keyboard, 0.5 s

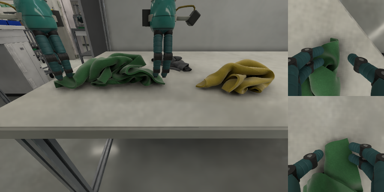R 43 91 298, 1 100 0, 1 0 -100, 45, tips 0 -32 145, 12 31 147, -12 30 147. L -230 92 280, 0 100 0, -69 0 73, 42, tips 0 30 146, 12 -30 147, -12 -30 147. Base. Head 0 32. Camera 933, 0 53 85, 100 0 0

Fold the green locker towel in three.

R> f3 x2 thumb 0 1 0 index 0 -2 0 L> f3
